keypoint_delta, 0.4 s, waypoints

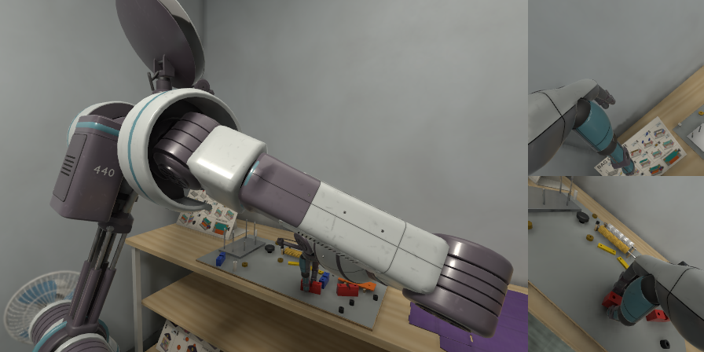R 178 515 902, 0 100 0, 36 0 93, 18, tips 21 36 153, 30 75 155, 6 75 155. L -242 -23 1483, 0 100 0, -68 0 -74, 119, tips 21 14 152, 30 -130 154, 6 -130 154. Camera 550, 1 14 99, 100 -4 0

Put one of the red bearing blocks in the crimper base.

R500500499506501518494500485t502520494i500488496m500496498 L500499500499501499499501499
